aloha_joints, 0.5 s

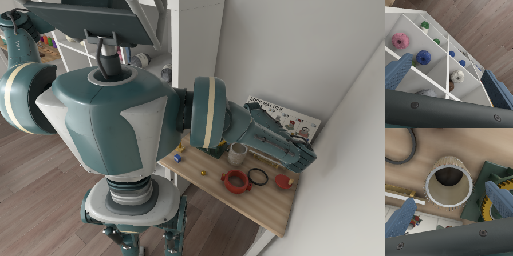R joints -5 64 -8 106 61 -85 19, 345 -430 134, 0 0 -100, 1 100 0, 110. L joints 113 37 -98 83 107 -98 46, 510 204 457, 0 0 -100, 0 100 0, 110. Torso joints 503. Base. Camera -343 -182 801, 76 0 -65, 6 -100 6
[1.973, 0.653, -1.714, 1.450, 1.875, -1.712, 0.795, 1.00, -0.094, 1.115, -0.140, 1.851, 1.071, -1.485, 0.327, 1.00, 0.503, 0.000, 0.000, 0.000]

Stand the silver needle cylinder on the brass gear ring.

[1.973, 0.653, -1.714, 1.450, 1.875, -1.712, 0.795, 1.00, -0.072, 1.028, -0.227, 1.744, 0.980, -1.403, 0.282, 1.00, 0.503, 0.000, 0.000, 0.000]
